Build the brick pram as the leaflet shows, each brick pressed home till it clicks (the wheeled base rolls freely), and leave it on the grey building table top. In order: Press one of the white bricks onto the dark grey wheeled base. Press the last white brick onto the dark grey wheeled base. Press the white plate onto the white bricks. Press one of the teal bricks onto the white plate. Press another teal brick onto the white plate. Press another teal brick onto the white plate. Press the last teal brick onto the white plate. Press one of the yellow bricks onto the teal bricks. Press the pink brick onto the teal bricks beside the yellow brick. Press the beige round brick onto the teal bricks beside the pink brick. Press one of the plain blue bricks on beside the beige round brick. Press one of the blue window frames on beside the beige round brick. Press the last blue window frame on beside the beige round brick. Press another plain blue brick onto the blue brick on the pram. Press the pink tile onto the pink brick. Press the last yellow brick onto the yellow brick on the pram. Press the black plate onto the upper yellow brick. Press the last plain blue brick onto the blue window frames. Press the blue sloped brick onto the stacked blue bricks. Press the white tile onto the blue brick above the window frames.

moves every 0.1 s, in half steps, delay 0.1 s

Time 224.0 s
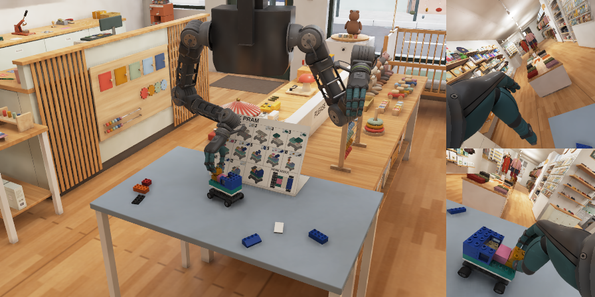C525 R489707646502597477432484429026t515526624i524567625m507567625r490543556e450659749 L602621576490594467528535590096t515512623i521394624m504394625r487393622e621654668

R500500496
R499502494
R498502496504502500500
R497504493515502502500
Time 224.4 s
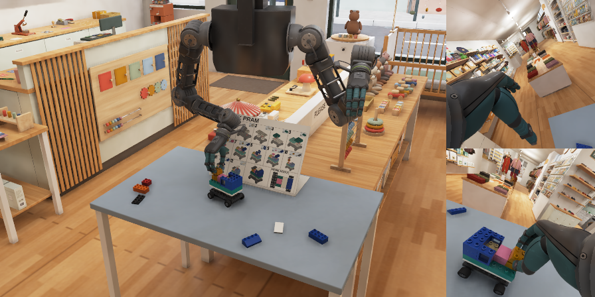C525 R490707646502597477432484429026t515526624i524566625m507567625r490543556e450659749 L602621576490594467528535590096t515512623i521394624m504394625r487393622e621654668

R497504489523500500500
R499506490528500501500
R497508493526500500500e516512467
R499510497
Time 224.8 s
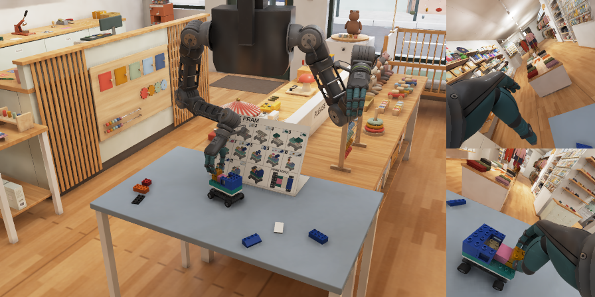C525 R490707645502600491431494428026t515526624i524566625m507567625r490543556e454661744 L602621576490594467528535590096t515512623i521394624m504394625r487393622e621654668

R497514501
R497518505502500501500
R496520507
R500500500500500500500
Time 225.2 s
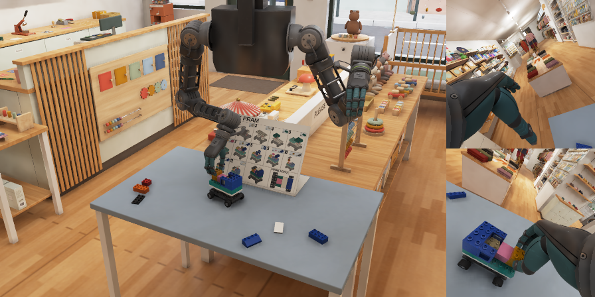C525 R489708644502600497431499427025t515526624i523566625m507566625r490543556e455662742 L602621576490594467528535590096t515512623i521394624m504394625r487393622e621654668

hold
R501502498
hold
hold
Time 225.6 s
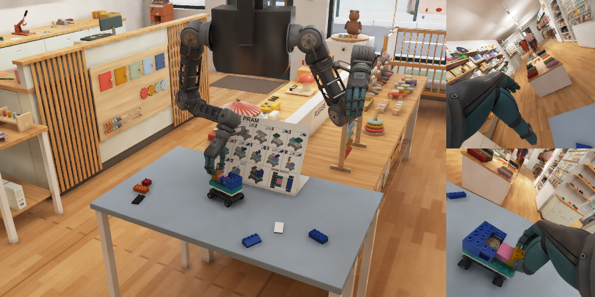C525 R490708644502600497431499427026t515525624i523566625m507566625r490543556e455662742 L602621576490594467528535590096t515512623i521394624m504394625r487393622e621654668

hold
hold
hold
R500502500502500501500t501516496i499492498m499493497
